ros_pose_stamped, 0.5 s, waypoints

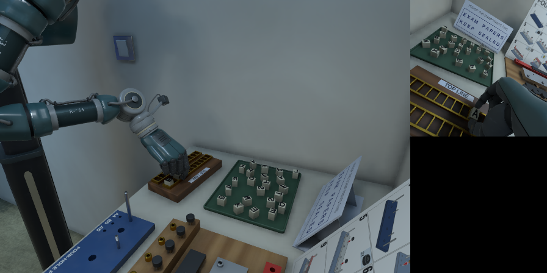R 238 -294 49, 16 7 -99, 34 -94 -1, 12, tips 15 28 124, 15 65 125, 7 45 63, -10 42 56, -22 42 51. Base. Camera -39 -849 439, 51 76 -41, 82 -57 -2
pose: {position: {x: 0.2384, y: -0.2936, z: 0.0489}, orientation: {x: -0.981, y: -0.171, z: -0.084, w: 0.021}}
gripper: {position: 0.0124}
thumb: {thumb_x: 0.0150, thumb_y: 0.0278, thumb_z: 0.1240}
index: {index_x: 0.0153, index_y: 0.0653, index_z: 0.1249}
middle: {middle_x: 0.0068, middle_y: 0.0451, middle_z: 0.0629}
ring: {ring_x: -0.0103, ring_y: 0.0416, ring_z: 0.0562}
little: {little_x: -0.0222, little_y: 0.0417, little_z: 0.0509}
base: {forward: 0.0000, left: 0.0000, turn_left: 0.000}

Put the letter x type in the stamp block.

pose: {position: {x: 0.2651, y: -0.3021, z: 0.0879}, orientation: {x: -0.951, y: -0.300, z: -0.075, w: 0.025}}
gripper: {position: 0.0146}
thumb: {thumb_x: 0.0150, thumb_y: 0.0263, thumb_z: 0.1240}
index: {index_x: 0.0153, index_y: 0.0668, index_z: 0.1249}
middle: {middle_x: 0.0057, middle_y: 0.0441, middle_z: 0.0725}
ring: {ring_x: -0.0103, ring_y: 0.0406, ring_z: 0.0622}
little: {little_x: -0.0217, little_y: 0.0391, little_z: 0.0581}
base: {forward: -0.0001, left: 0.0000, turn_left: 0.000}
